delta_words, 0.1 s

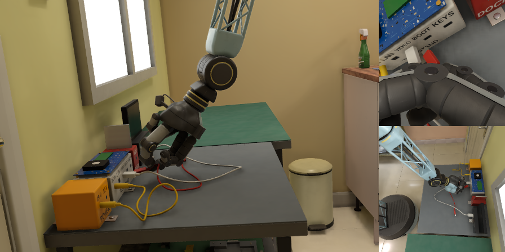R -119 279 951, -64 76 -7, 45 45 77, 0, tips 0 -13 162, 30 -54 60, 0 6 173, -30 -25 119. Camera 1126, -2 20 98, 100 10 0

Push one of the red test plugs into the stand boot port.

R left 1 away 1 tipnear 3 cw 5 tipleft 2t500505498i500501500m500490495r500500500
